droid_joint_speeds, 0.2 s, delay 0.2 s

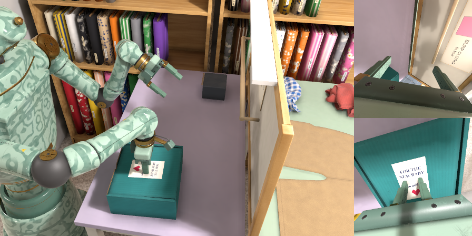R joints 104 16 -98 78 -118 102 27, 562 -62 115, -1 -1 -100, 6 -100 1, 28. L joints 44 9 2 125 156 125 -134, 590 243 238, 81 -17 -55, 54 -11 83, 110. Torso joints 248. Base. Camera 776 -724 944, -12 74 -66, 99 17 0

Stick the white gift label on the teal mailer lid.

[-0.01, -0.02, 0.00, -0.04, 0.00, -0.01, -0.01, 0.75, 0.00, 0.00, 0.00, -0.01, 0.00, -0.01, 0.00, 0.00, 0.000, 0.000, 0.000, 0.00]
